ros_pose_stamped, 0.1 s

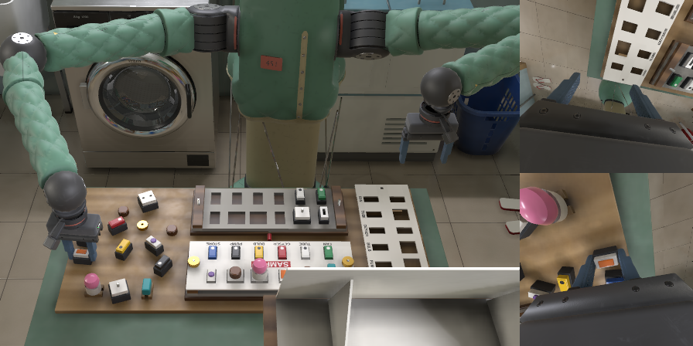R 831 -455 35, 0 1 -100, -3 -100 -1, 41. L 592 342 182, 0 0 -100, 7 -100 0, 90. Base. Camera 1801 -2 1232, -73 -3 -68, -6 100 2
right_pose: {position: {x: 0.8305, y: -0.4547, z: 0.0352}, orientation: {x: -1.000, y: 0.017, z: 0.002, w: 0.003}}
right_gripper: {position: 0.0407}
left_pose: {position: {x: 0.5921, y: 0.3416, z: 0.1816}, orientation: {x: -0.999, y: -0.037, z: 0.002, w: 0.001}}
left_gripper: {position: 0.0900}
base: {forward: 0.0000, left: 0.0000, turn_left: 0.000}

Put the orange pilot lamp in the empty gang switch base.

right_pose: {position: {x: 0.8303, y: -0.4534, z: 0.0563}, orientation: {x: -1.000, y: 0.013, z: 0.002, w: 0.004}}
right_gripper: {position: 0.0317}
left_pose: {position: {x: 0.5923, y: 0.3413, z: 0.1816}, orientation: {x: -0.999, y: -0.037, z: 0.002, w: 0.000}}
